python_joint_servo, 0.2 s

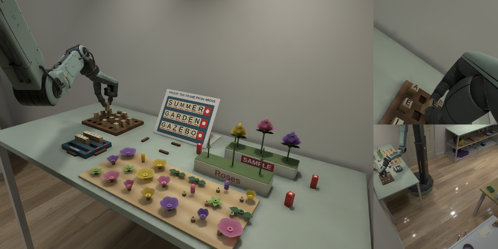R joints -81 24 81 -24 -74 40, 250 630 91, 2 2 -100, 75 66 2, 2, tips 19 41 148, 21 71 150, 8 54 76, -14 50 68. Torso joints 693. Camera 351 -544 445, 22 90 -38, 97 -23 3
arm.servo_j([-1.410, 0.413, 1.408, -0.424, -1.299, 0.698])
arm.gripper.move(0.002)
arm.move_thumb(0.019, 0.041, 0.148)
arm.move_index(0.021, 0.071, 0.150)
arm.move_middle(0.008, 0.054, 0.076)
arm.move_ring(-0.014, 0.050, 0.068)
torso.move(0.693)

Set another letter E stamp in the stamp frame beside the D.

arm.servo_j([-1.411, 0.411, 1.413, -0.424, -1.302, 0.697])
arm.gripper.move(0.000)
arm.move_thumb(0.021, 0.054, 0.144)
arm.move_index(0.024, 0.058, 0.145)
arm.move_middle(0.008, 0.053, 0.077)
arm.move_ring(-0.014, 0.051, 0.068)
